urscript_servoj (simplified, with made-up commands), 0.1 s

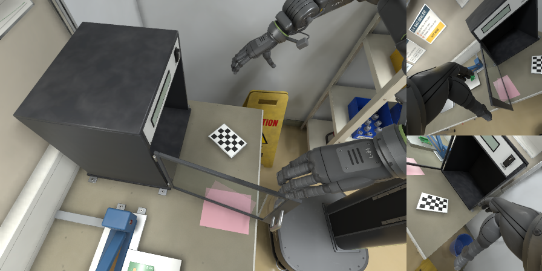R joints 36 97 -35 124 -98 53 -155, 438 -366 214, 0 2 -100, 99 17 0, 81, tips 13 -25 94, 18 103 95, 3 105 96, -11 104 94, -24 99 77. L joints 150 29 -115 122 101 -69 87, 415 51 372, 0 0 -100, -100 0 0, 81, tips 13 10 103, 18 -89 104, 3 -89 105, -11 -90 102, -24 -88 86. Torso joints 705. Camera 588 178 728, 2 -50 -86, -100 0 -2
right: servoj([0.6345, 1.7007, -0.6093, 2.1664, -1.7072, 0.9225, -2.7041])
right: rq_move(0)
right: set_thumb([0.013, -0.025, 0.094])
right: set_index([0.018, 0.103, 0.095])
right: set_middle([0.003, 0.105, 0.096])
right: set_ring([-0.011, 0.104, 0.094])
right: set_little([-0.024, 0.099, 0.077])
left: servoj([2.6187, 0.5098, -2.0005, 2.1330, 1.7612, -1.2019, 1.5150])
left: rq_move(0)
left: set_thumb([0.013, 0.010, 0.103])
left: set_index([0.018, -0.089, 0.104])
left: set_middle([0.003, -0.089, 0.105])
left: set_ring([-0.011, -0.090, 0.102])
left: set_little([-0.024, -0.088, 0.086])
set_torso([0.705])

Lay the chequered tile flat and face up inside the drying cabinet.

right: servoj([0.5927, 1.5040, -0.6212, 2.1377, -1.8160, 0.9341, -2.7864])
right: set_thumb([0.013, -0.023, 0.096])
right: set_index([0.018, 0.098, 0.098])
right: set_middle([0.003, 0.100, 0.099])
right: set_ring([-0.011, 0.099, 0.097])
right: set_little([-0.024, 0.096, 0.080])
left: servoj([2.6263, 0.6230, -2.0328, 2.1691, 1.7355, -1.2159, 1.4413])
